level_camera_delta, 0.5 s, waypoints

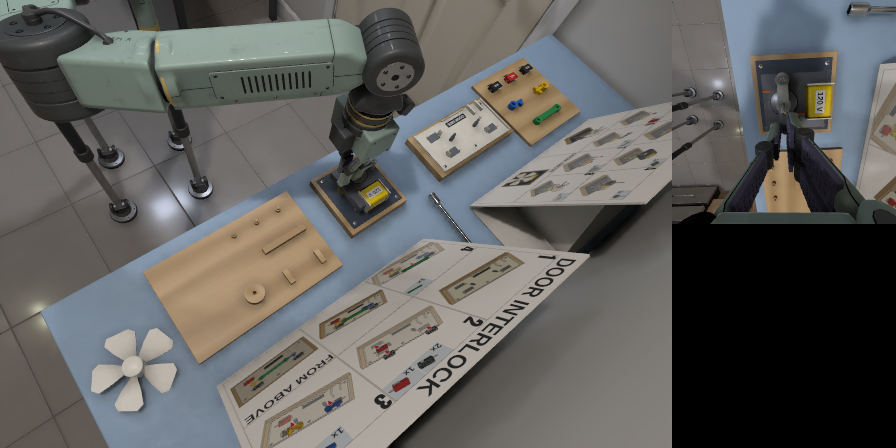R 109 556 359, 0 100 0, 56 0 -83, 6. Camera 642, 14 90 42, 99 -16 0

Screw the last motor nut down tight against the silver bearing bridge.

R501500501500625500494
